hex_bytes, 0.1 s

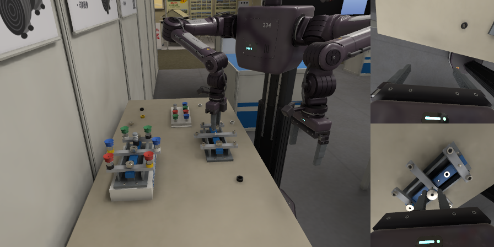R 127 505 1024, 0 100 0, 57 0 82, 27. L 358 419 663, 0 100 0, -20 0 98, 110. Base. Camera 609, -1 44 90, 100 2 0

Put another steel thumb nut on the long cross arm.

7FE7FB851800800800FE3800800800800800800000800800800
